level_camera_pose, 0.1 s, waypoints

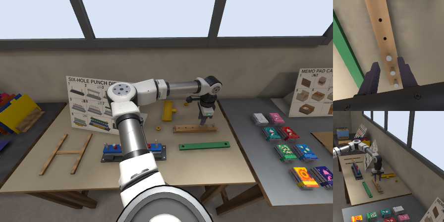R 191 523 453, 0 100 -1, -3 1 100, 34. Base. Camera 611, 0 71 71, 100 0 0
R548631363500600499497501600034 B500500500

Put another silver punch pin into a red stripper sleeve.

R548632363501600500497500600034
